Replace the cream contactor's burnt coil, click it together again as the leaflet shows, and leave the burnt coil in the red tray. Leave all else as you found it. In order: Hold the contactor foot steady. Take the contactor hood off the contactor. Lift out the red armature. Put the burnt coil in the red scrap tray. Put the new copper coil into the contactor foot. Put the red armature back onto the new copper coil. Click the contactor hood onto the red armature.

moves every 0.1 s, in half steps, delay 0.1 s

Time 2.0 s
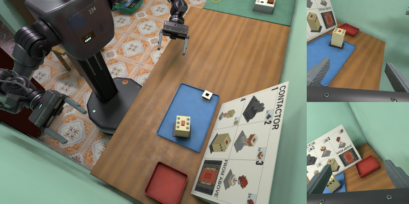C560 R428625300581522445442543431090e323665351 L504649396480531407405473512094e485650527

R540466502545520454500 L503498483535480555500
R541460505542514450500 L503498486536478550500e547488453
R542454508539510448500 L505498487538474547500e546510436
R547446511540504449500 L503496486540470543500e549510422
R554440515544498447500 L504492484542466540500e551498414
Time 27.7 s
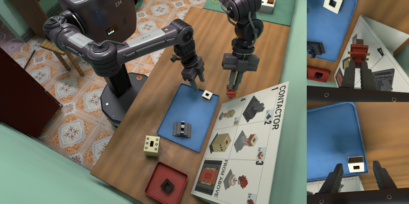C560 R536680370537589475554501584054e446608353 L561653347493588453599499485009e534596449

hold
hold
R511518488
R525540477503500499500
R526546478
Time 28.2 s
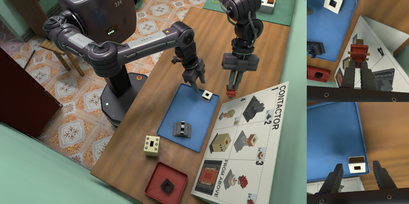C560 R538683368537590475554501584054e447609353 L561653347494588453599499485009e534596449

R522538482
R509522492
hold
hold
R497496501498500499460
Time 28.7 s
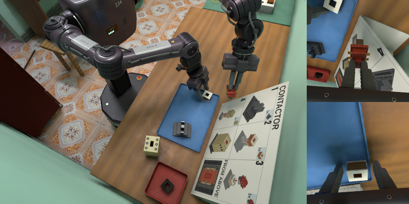C560 R542690365537590476554500584054e449614355 L561653347493588453599499485009e534596449

R498498499498500499460
R498498499500500500460
hold
R496498502500500500460
R495498501500500500462
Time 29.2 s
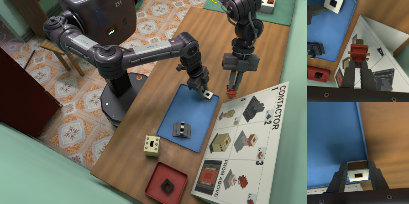C560 R543690365537590476554500584038e449614355 L561653347493588453599499485009e534596449

hold
hold
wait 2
R497470498e499484502
R492442493e492464498
R476430477501494498500e471462474
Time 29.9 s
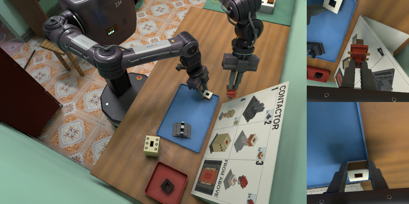C560 R542688365537590476554500584037e449613355 L561653347493588454599499485009e534596449

R459434458503488499500
R445454439503482499500
R437478429503480499500
R434492426503478499500
R434496426503478499500
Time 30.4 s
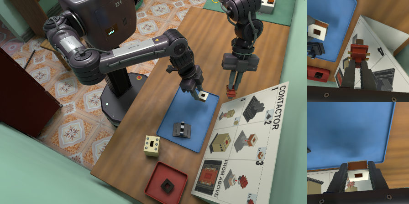C560 R531674352541590482544498590037e433606342 L561653347494588453599499485009e534596449

R433498427502480501500e419504461
R435498428502480501500e421502469
R435498428501478498500e423504474
R437500429501478498500e430506481
R447498440503482499500
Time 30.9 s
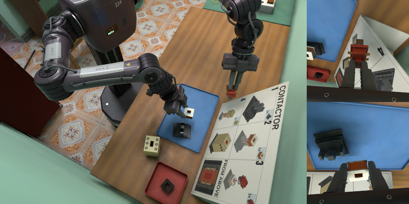C560 R516674334543590491526497596037e409607331 L561653347494588453599499485009e534596449

R460498457502488501500
R478498478
hold
hold
hold
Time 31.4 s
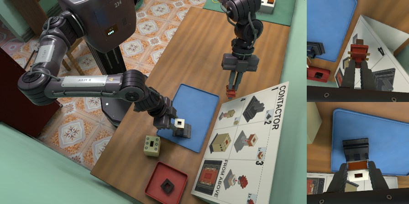C560 R505674321544590498514495599037e400608329 L561653347494588454599499485009e534596449

hold
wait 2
R500500504
hold
R498498503
hold
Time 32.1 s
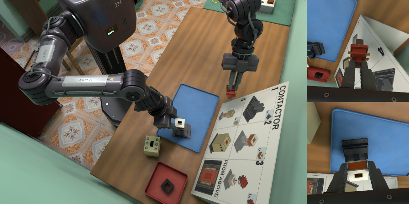C560 R505674322544590498514495599037e400608329 L561653347494588454599499485009e534596449

hold
R512504500499500497500
R523510497
R515518497
R504522500
R499524502
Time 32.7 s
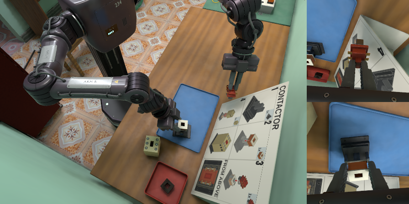C560 R508678321545590498514495599037e403609329 L561653347494588454599499485009e534596449

R497524501
R496528502
R498528503
R499514502
hold
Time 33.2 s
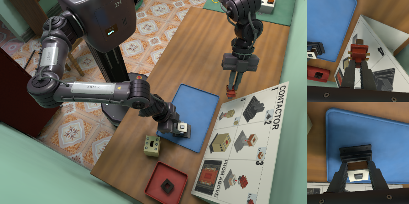C560 R508685321545589498514495599037e403613329 L561653347494588454599499485009e534596449

R499498502
hold
R498498503500500500523
hold
hold
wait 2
